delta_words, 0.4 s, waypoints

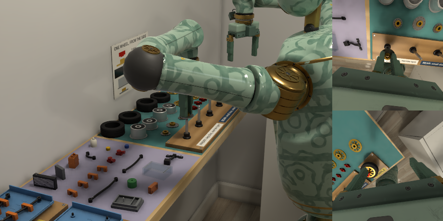R 274 428 1664, 0 100 0, 81 0 58, 110. L 48 466 1202, 0 100 0, 52 0 86, 17. Camera 558, -1 36 93, 100 1 0

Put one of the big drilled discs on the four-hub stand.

L down 37 close 8
